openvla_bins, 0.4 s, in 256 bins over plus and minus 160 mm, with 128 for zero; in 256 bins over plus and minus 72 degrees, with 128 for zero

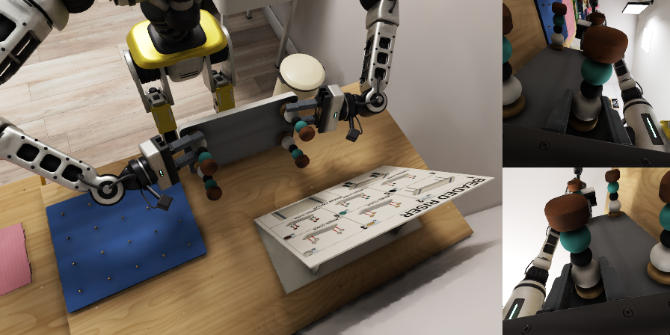R -116 -53 663, 80 -47 38, 2 65 76, 34. L 94 -127 720, -98 16 -10, -3 -65 -76, 35. Base. Camera 740, 11 -40 -91

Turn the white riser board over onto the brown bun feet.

138 149 120 182 117 169 56 137 149 119 189 98 119 57 128 128 128
